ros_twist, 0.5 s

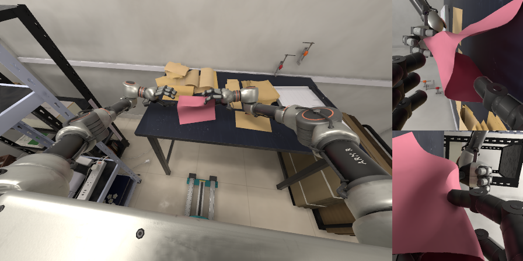R 691 35 864, -12 98 -16, -14 14 98, 27, tips 0 -4 141, 23 -1 138, 0 41 147, -23 2 140. L 689 218 845, -1 -98 -21, 5 21 -98, 57, tips 0 27 145, 23 -41 147, 0 -48 147, -23 -41 147. Camera 124 10 1319, 61 8 -79, 13 -99 0

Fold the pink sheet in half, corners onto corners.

right_twist: {linear: {x: 0.000, y: 0.000, z: 0.000}, angular: {x: 0.00, y: 0.00, z: 0.00}}
right_gripper: {position: 0.012}
right_thumb: {thumb_x: 0.000, thumb_y: 0.000, thumb_z: 0.000}
right_index: {index_x: 0.000, index_y: 0.000, index_z: 0.000}
right_middle: {middle_x: 0.000, middle_y: 0.000, middle_z: 0.000}
right_ring: {ring_x: 0.000, ring_y: 0.000, ring_z: 0.000}
left_twist: {linear: {x: -0.001, y: -0.081, z: 0.013}, angular: {x: -0.02, y: -0.06, z: -0.02}}
left_gripper: {position: 0.055}
left_thumb: {thumb_x: 0.000, thumb_y: 0.000, thumb_z: 0.000}
left_index: {index_x: 0.000, index_y: 0.000, index_z: 0.000}
left_middle: {middle_x: 0.000, middle_y: 0.000, middle_z: 0.000}
left_ring: {ring_x: 0.000, ring_y: 0.000, ring_z: 0.000}
